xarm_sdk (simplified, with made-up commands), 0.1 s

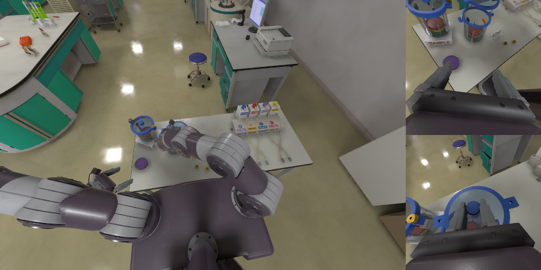R 550 77 215, 77 -26 -58, -31 -95 1, 31. L 281 363 235, 53 -53 -67, -71 -70 -1, 94. Base. Camera 11 -7 965, 52 -9 -85, -16 -99 0
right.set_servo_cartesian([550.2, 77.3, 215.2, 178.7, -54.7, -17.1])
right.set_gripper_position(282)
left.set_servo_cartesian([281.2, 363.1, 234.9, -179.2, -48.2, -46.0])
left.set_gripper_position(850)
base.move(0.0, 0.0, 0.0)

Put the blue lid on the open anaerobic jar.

right.set_servo_cartesian([533.0, 111.3, 210.2, 178.9, -54.8, -17.5])
right.set_gripper_position(219)
left.set_servo_cartesian([281.1, 363.1, 234.9, -179.2, -48.2, -46.0])
base.move(0.0, 0.1, 0.0)
